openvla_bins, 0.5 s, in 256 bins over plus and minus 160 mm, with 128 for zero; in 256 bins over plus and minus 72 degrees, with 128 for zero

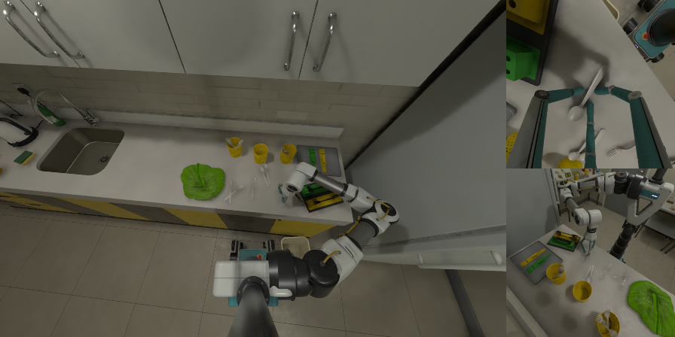R 190 167 1041, -2 37 93, -98 16 -9, 27, tips 0 -20 200, 14 8 199, -20 11 201. Base. Camera 1005, 0 -48 -87

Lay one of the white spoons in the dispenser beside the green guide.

129 127 127 128 128 128 19 128 136 127 120 124 127 135 124 127 128 128 128
